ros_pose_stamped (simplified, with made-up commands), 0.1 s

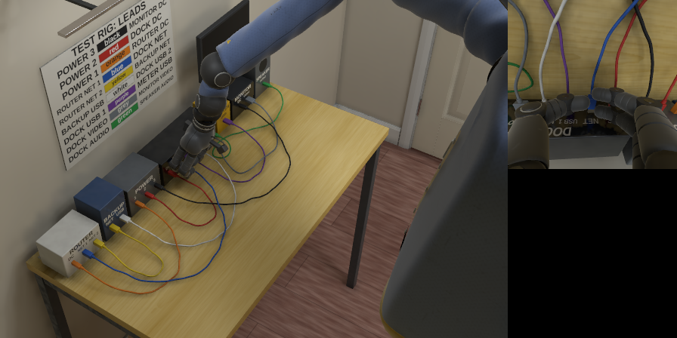R 890 -253 46, 28 8 -96, -1 100 8, 4, tips 0 -15 158, 15 8 161, -15 14 161. Base. Camera -12 810 1370, 39 -61 -69, -84 -55 0
pose: {position: {x: 0.8904, y: -0.2529, z: 0.0458}, orientation: {x: 0.002, y: 0.989, z: 0.040, w: 0.143}}
gripper: {position: 0.0037}
thumb: {thumb_x: 0.0000, thumb_y: -0.0152, thumb_z: 0.1585}
index: {index_x: 0.0152, index_y: 0.0079, index_z: 0.1609}
middle: {middle_x: -0.0152, middle_y: 0.0140, middle_z: 0.1606}
base: {forward: 0.0000, left: 0.0000, turn_left: 0.000}

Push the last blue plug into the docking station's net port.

pose: {position: {x: 0.8960, y: -0.2528, z: 0.0437}, orientation: {x: -0.001, y: 0.989, z: 0.040, w: 0.144}}
gripper: {position: 0.0000}
thumb: {thumb_x: 0.0000, thumb_y: -0.0084, thumb_z: 0.1547}
index: {index_x: 0.0152, index_y: 0.0011, index_z: 0.1567}
middle: {middle_x: -0.0152, middle_y: 0.0081, middle_z: 0.1573}
